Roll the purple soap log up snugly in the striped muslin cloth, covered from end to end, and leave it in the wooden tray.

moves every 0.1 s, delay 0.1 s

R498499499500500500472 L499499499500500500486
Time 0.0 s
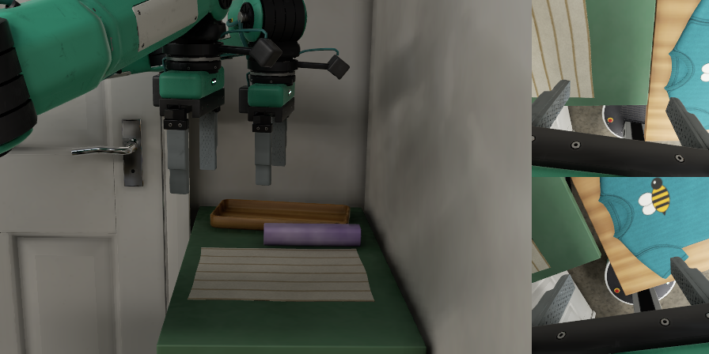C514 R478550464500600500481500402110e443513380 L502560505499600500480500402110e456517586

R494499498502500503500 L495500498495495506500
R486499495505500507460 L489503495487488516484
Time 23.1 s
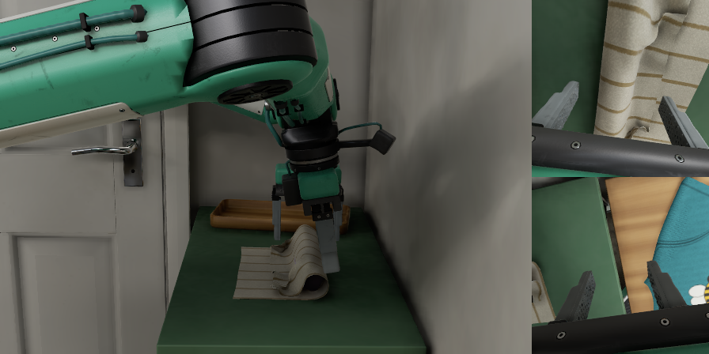C514 R521582481517598500498500400060e493503392 L519602556500600500400500502092e433520583

hold
L503508500
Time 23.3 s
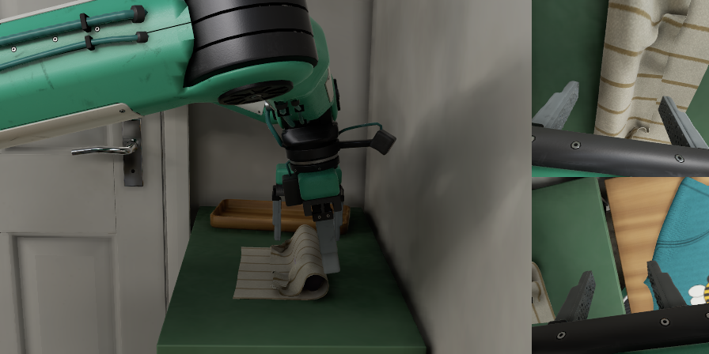C514 R521582481517598500498500400060e493503392 L519602556500600500400500502092e433520583

L510524500500499500500
L515529499
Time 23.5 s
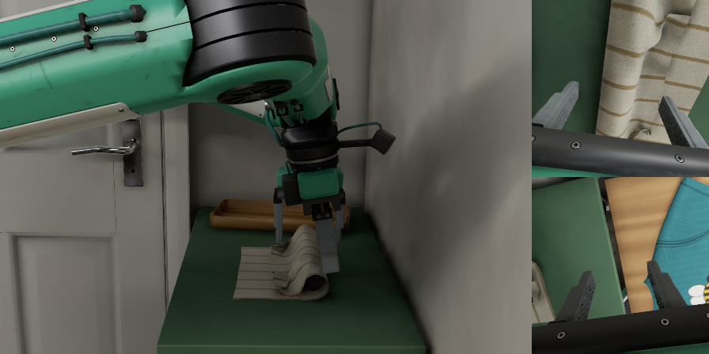C514 R521582481517598500498500400060e493503392 L522607556500600500400500501092e435524581

L516521499
L517508500
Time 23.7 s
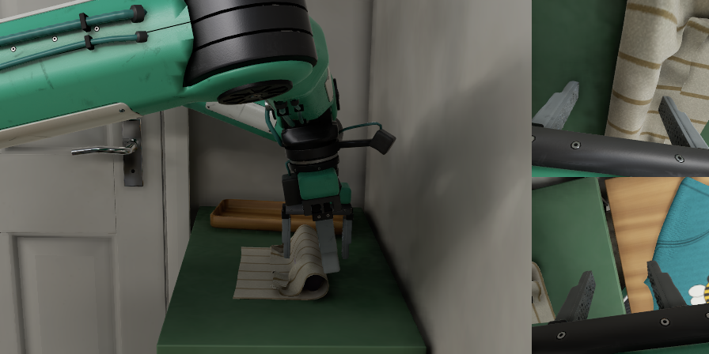C514 R522582481517599500498500400060e493503392 L526612556499600500400499501092e438528577

L519496500
L512490499e511499482
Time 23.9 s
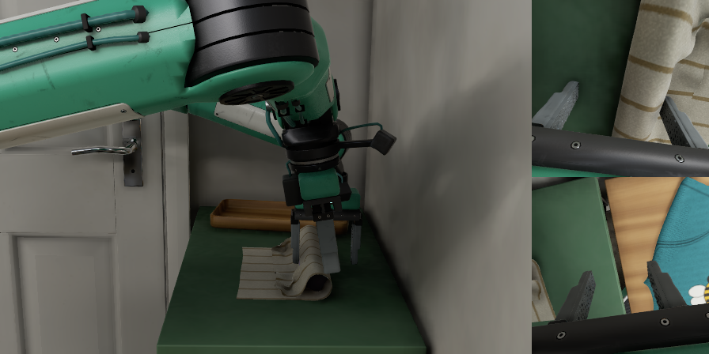C514 R521582481517598500498500400060e493503392 L530612556499600500400499501092e441530573

L498488499e500493499
L488487500e494492511
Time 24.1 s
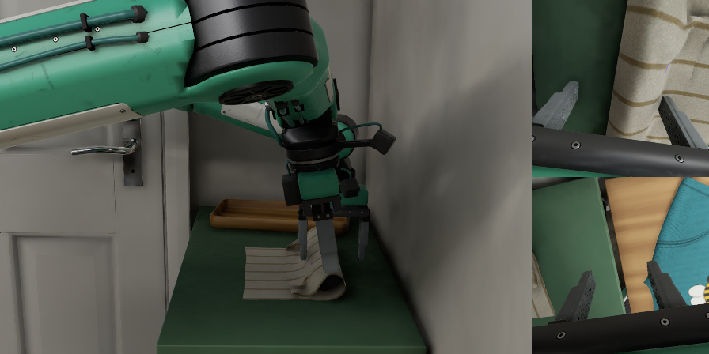C514 R521582481517599500498500400060e493503392 L530610555500600500400500501092e441528573

L486485501e493492511
L490487500e495492506
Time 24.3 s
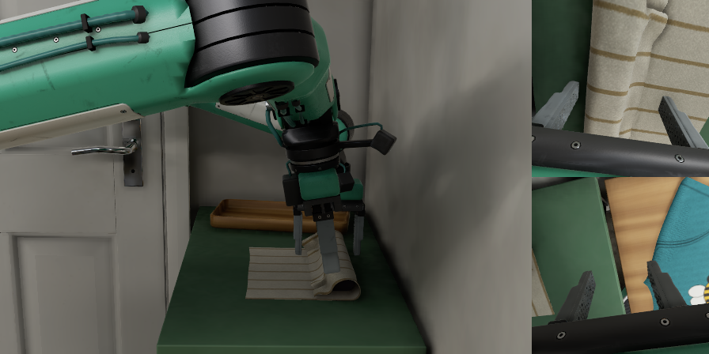C514 R521582481517598500498500400060e493503392 L527607556500600500400500501092e439525576

L495494499
hold
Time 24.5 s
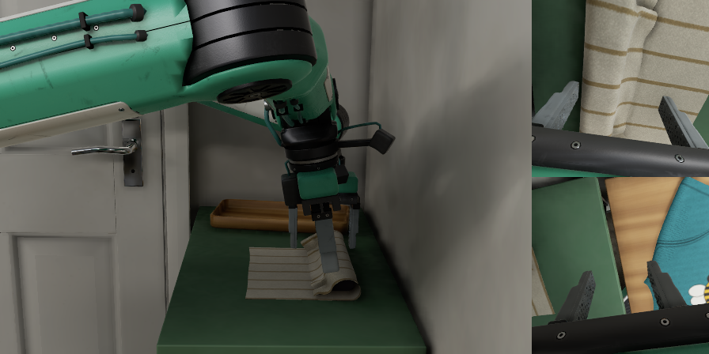C514 R521582481517598500498500400060e493503392 L526606556500600500400500501092e438524577

hold
hold
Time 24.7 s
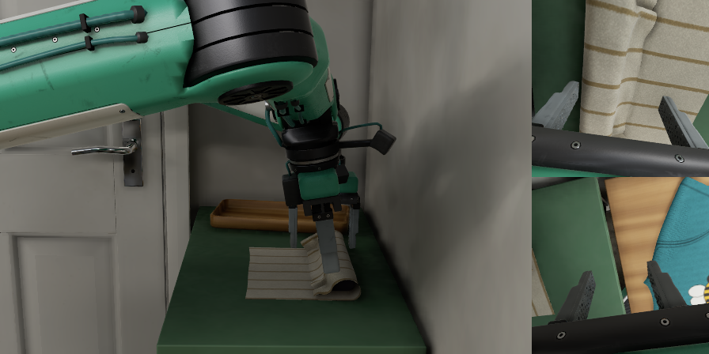C514 R521582481517599500498500400060e493503392 L527606556500600500400500501092e438524577

hold
hold
L498498500
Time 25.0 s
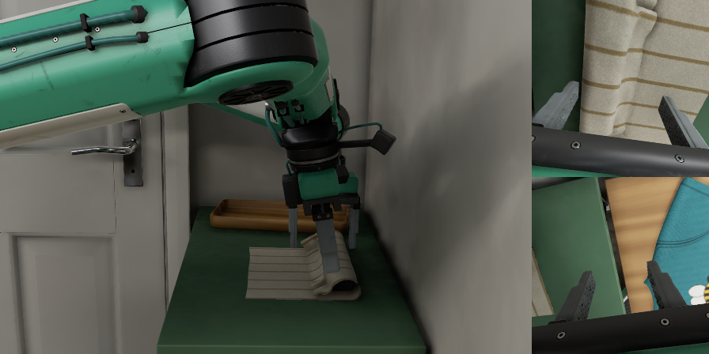C514 R521582481517598500498500400060e493503392 L526605556500600500400500501092e438524577

hold
hold
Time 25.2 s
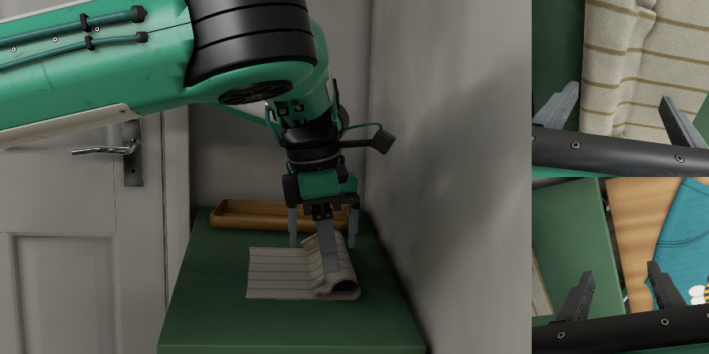C514 R521582481517598500498500400060e493503392 L526605556500600500400500501092e438524577

L499499500
hold
L500500500
L508503501
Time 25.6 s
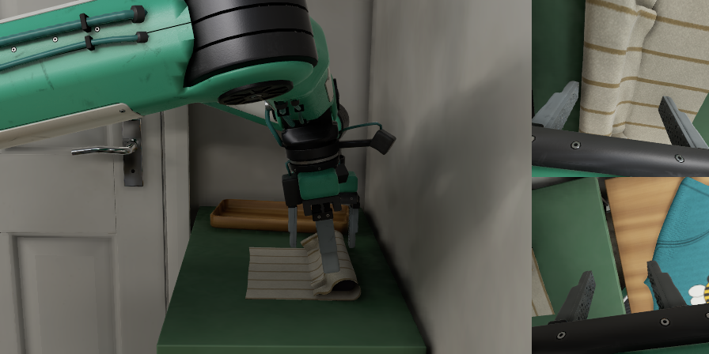C514 R521582481517598500498500400060e493503392 L527605556500600500400500501092e438524577

L516509502
L512519501
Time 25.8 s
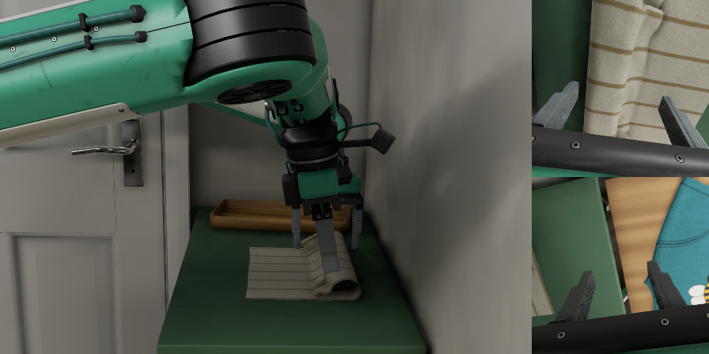C514 R521582481517598500498500400060e493503392 L530607556500600500400500501092e441527573

L504525500
L498518500
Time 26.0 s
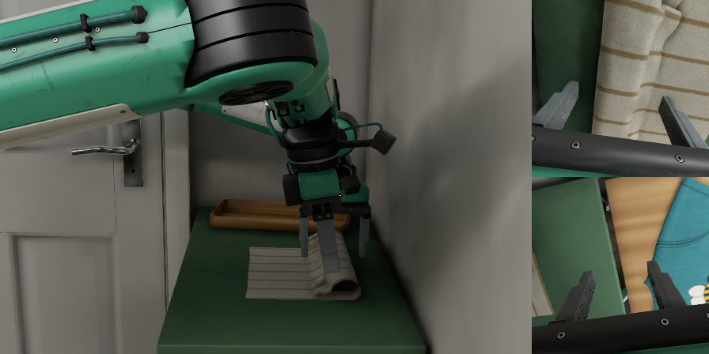C514 R522582481517599500498500400060e493503392 L532613556499600500400499501092e442531571

L495506500
L485491500
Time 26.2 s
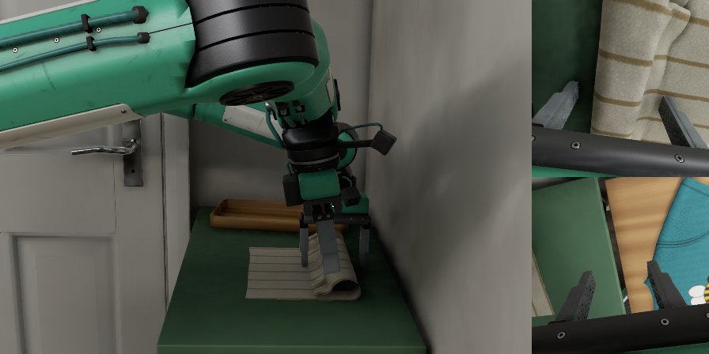C514 R521582481517598500498500400060e493503392 L531615557500600500400500501092e442532572

L475478500e486480524
L464474500e477473531
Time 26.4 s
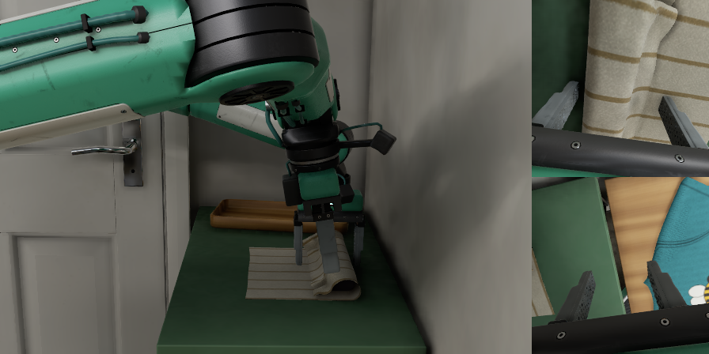C514 R521582481517599500498500400060e493503392 L526611557500600500400500501092e438527577

R498499500 L456478499500499500500e473477533
L459489500e476488527
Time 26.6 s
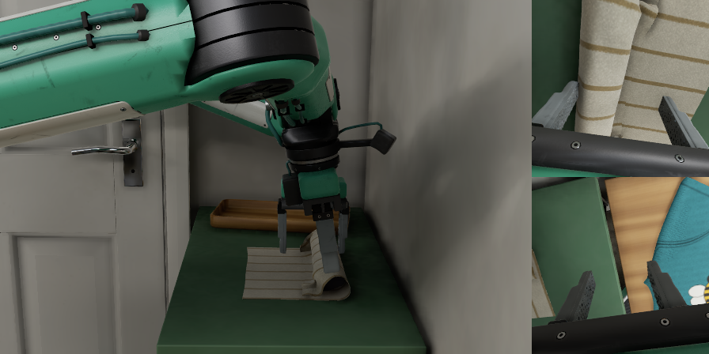C514 R521582481517598500498500400060e493503392 L517606557501600500400501501092e431521585

L470497500e485495516
L488496499
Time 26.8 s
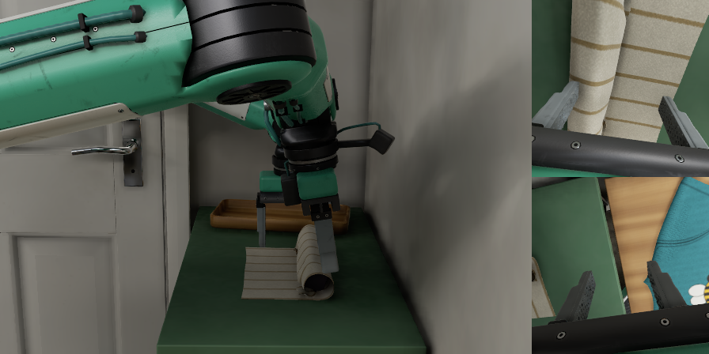C514 R521582481517598500498500400060e493503392 L510605557501600500400501500092e427520590

L502490499
hold
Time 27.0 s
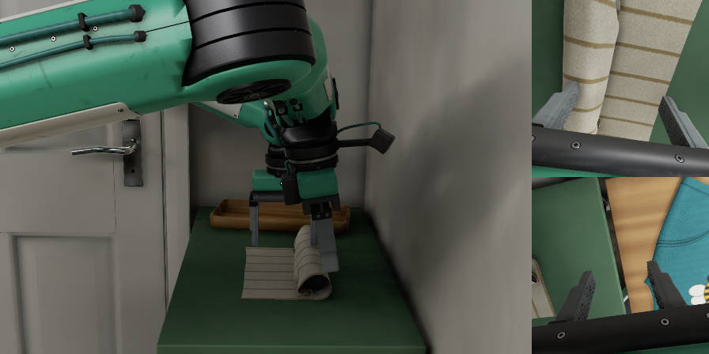C514 R521582481517598500498500400060e493503392 L510604557500600500400500500092e427519590

L501496499
hold
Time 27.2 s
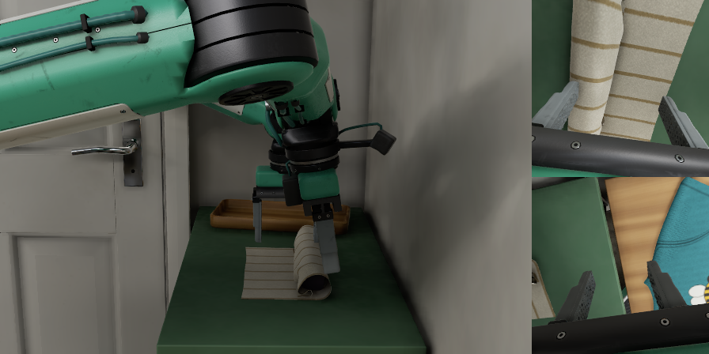C514 R521582481517599500498500400060e493503392 L511603557500600500400500500092e427519590

hold
hold
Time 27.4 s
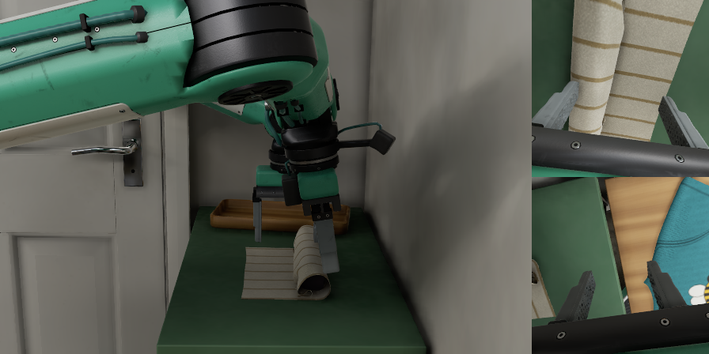C514 R521582481517598500498500400060e493503392 L511603557500600500400500500092e427519590

hold
L514503500500502500500
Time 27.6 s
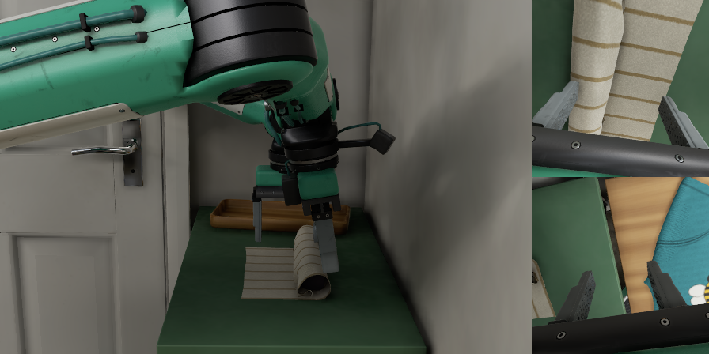C514 R521582481517598500498500400060e493503392 L511603557500600500400500500092e427519590

L527510502500504500500
L521524501
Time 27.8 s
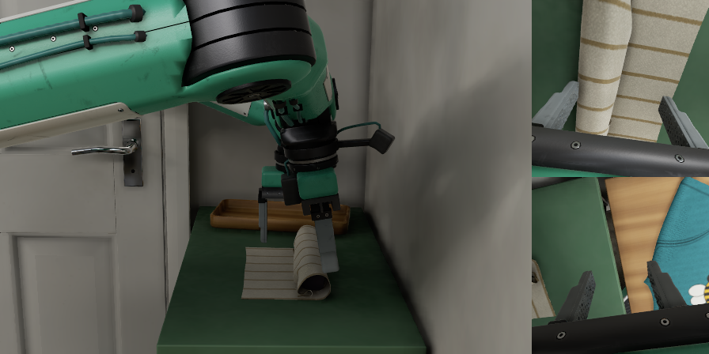C514 R521582481517598500498500400060e493503392 L517605557500600500400500503092e431522585

L507532500e512520487
L498525500
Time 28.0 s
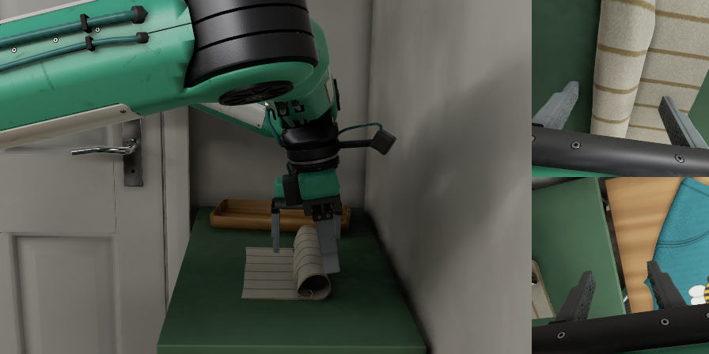C514 R522582481517599500498500400060e493503392 L519613557499600500400499504092e434526583

L494509500
L486491500
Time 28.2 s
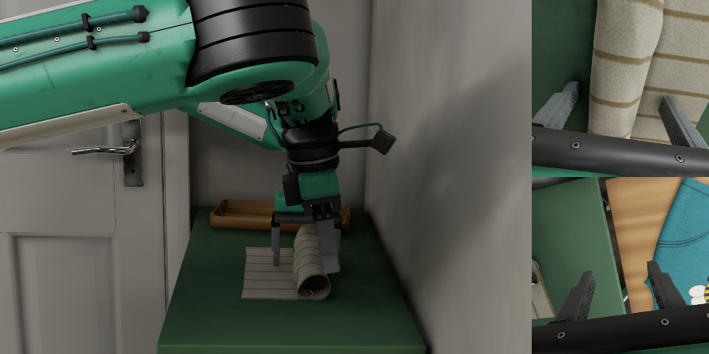C514 R521582481517598500498500400060e493503392 L518615557500600500400500504092e433527583

L476477500
L464475501
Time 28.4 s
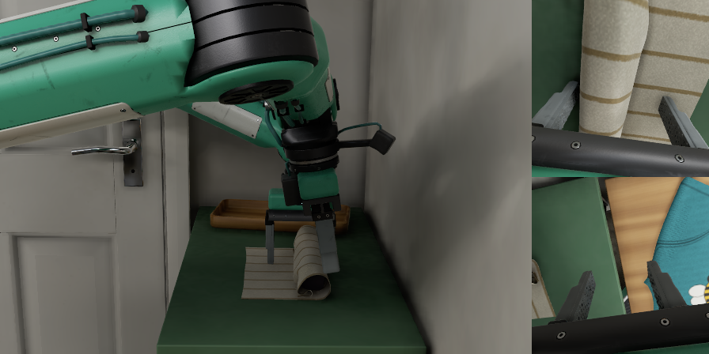C514 R521582481517598500498500400060e493503392 L512609557500600500400500504092e430523588

L456479502e472482526
L460489501e476486520
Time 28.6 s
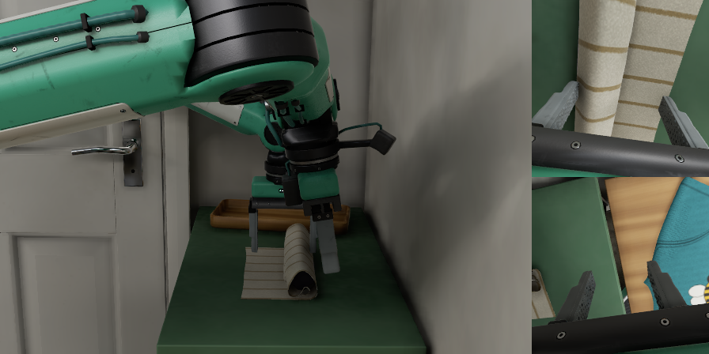C514 R521582481517598500498500400060e493503392 L504606558500600500400500504092e423519594

L471497500
L488496500
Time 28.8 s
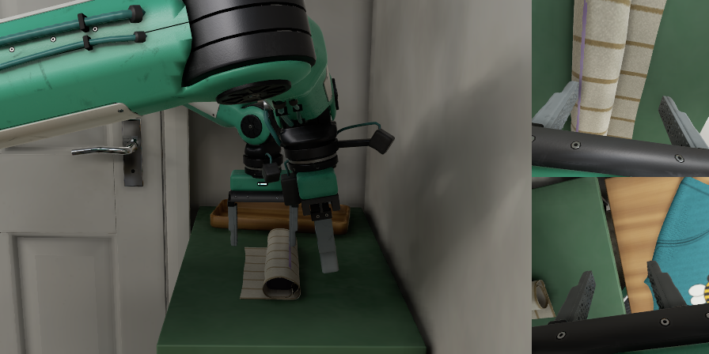C514 R521582481517598500498500400060e493503392 L498605558500600500400500504092e418517597

L502490499
L505491499
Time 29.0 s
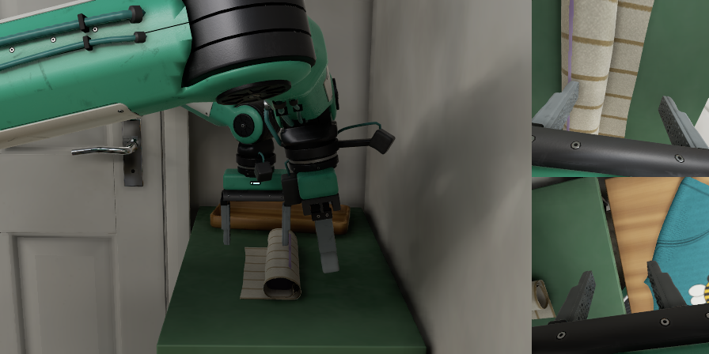C514 R521582481517598500498500400060e493503392 L498604558500600500400500504092e418516597

L501496499
hold
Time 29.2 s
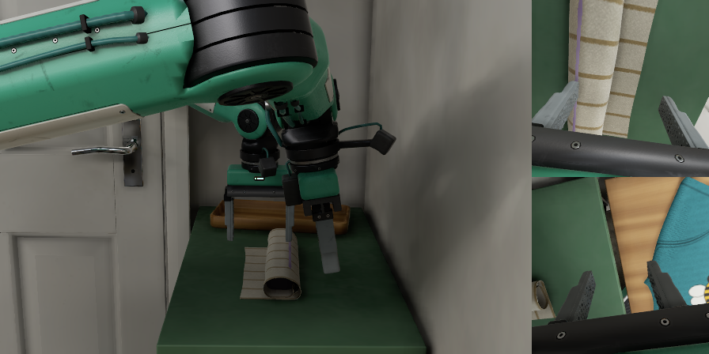C514 R521582481517599500498500400060e493503392 L499603558500600500400500504092e418516597

hold
L515504499500501500500
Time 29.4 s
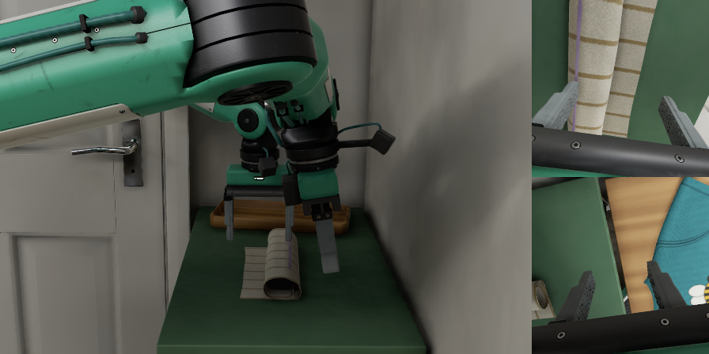C514 R521582481517598500498500400060e493503392 L498603558500600500400500504092e418516597

L529511499
L522524498500501500500e521517483
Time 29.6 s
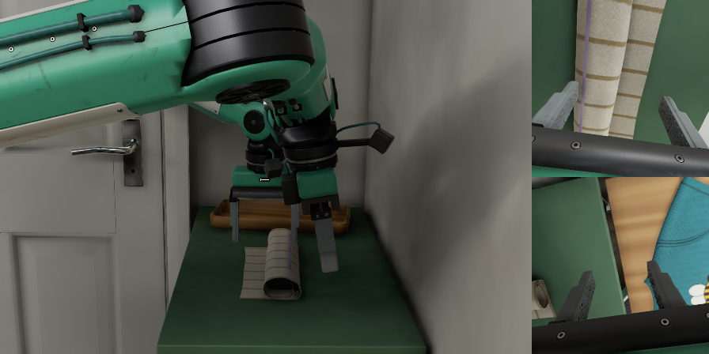C514 R521582481517598500498500400060e493503392 L505605558500600500400500505092e423519594

L507533499e512517490
L498525500e506513495
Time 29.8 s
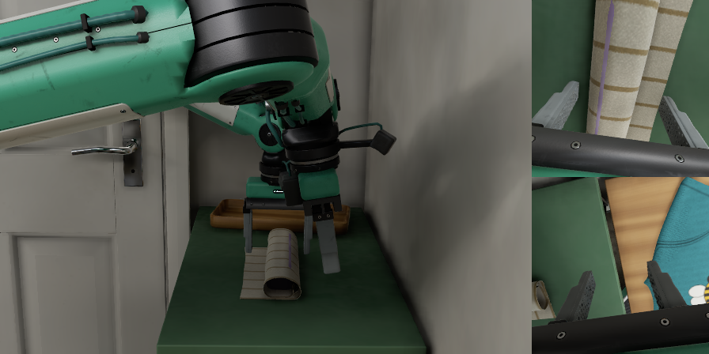C514 R522582481517599500498500400060e493503392 L507613558499600500400499505092e426522591

L494509500e500507500
L486490500
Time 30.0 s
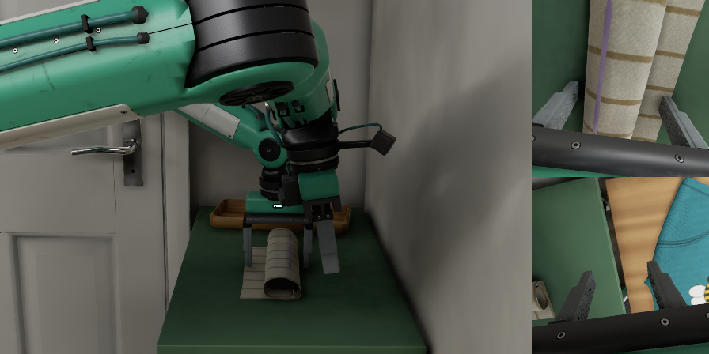C514 R521582481517598500498500400060e493503392 L506615558500600500400500505092e426524592

L476478500
L465474501
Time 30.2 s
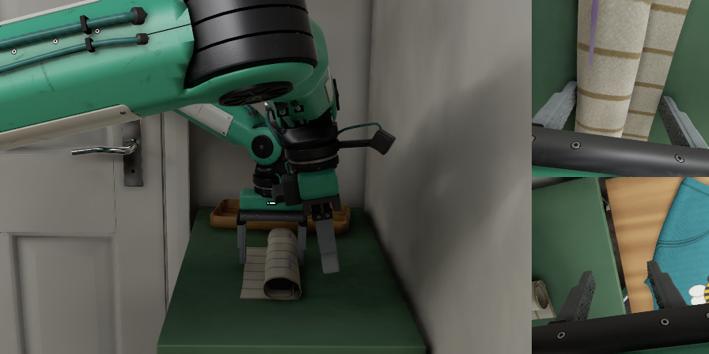C514 R521582481517598500498500400060e493503392 L501611558500600500400500505092e421521595

L457479501e471484521
L460489501
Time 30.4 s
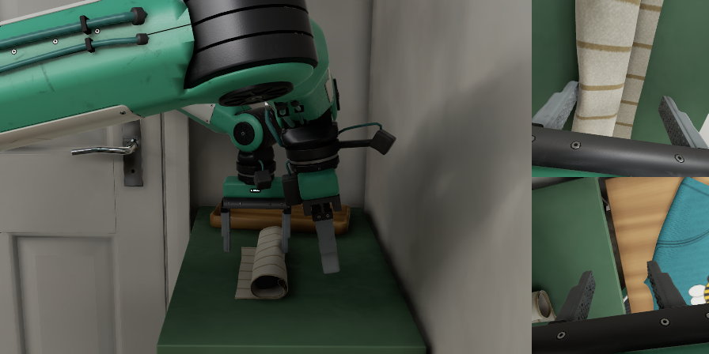C514 R521582481517598500498500400060e493503392 L492606559500600500400500505092e414517600

L471497501
L488496500
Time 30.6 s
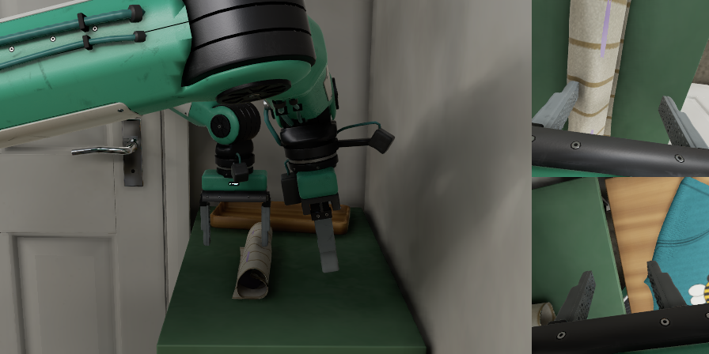C514 R521582481517598500498500400060e493503392 L486605559501600500400501505092e409516603

L501492499
L505493499
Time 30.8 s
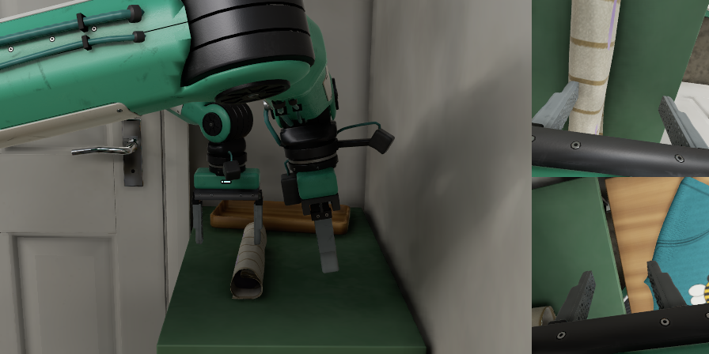C514 R521582481517598500498500400060e493503392 L486604559500600500400500505092e409515604

hold
hold
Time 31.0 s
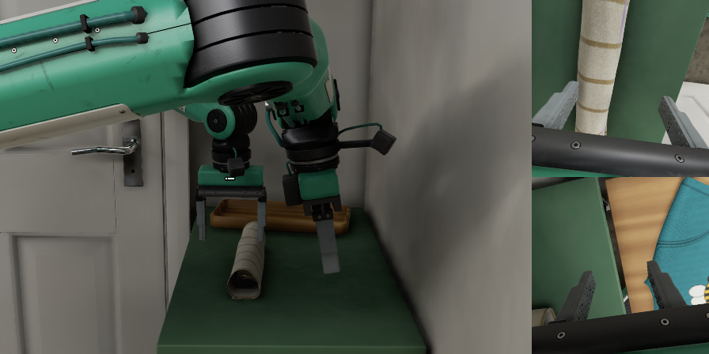C514 R521582481517599500498500400060e493503392 L486603559500600500400500505092e410515603

hold
L499499499
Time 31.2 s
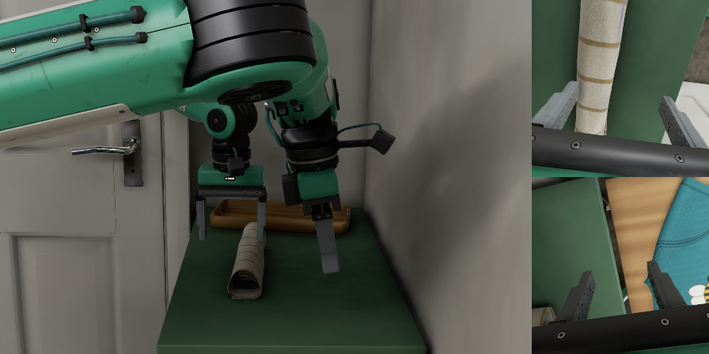C514 R521582481517598500498500400060e493503392 L486603559500600500400500505092e410515603

hold
L500499498
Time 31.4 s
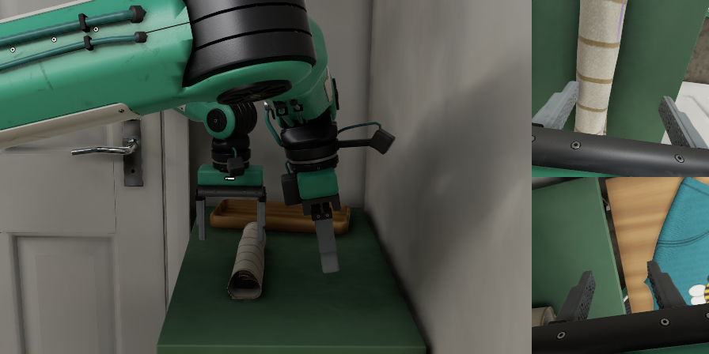C514 R521582481517598500498500400060e493503392 L486603559500600500400500505092e410515603

L500499498
L500499499
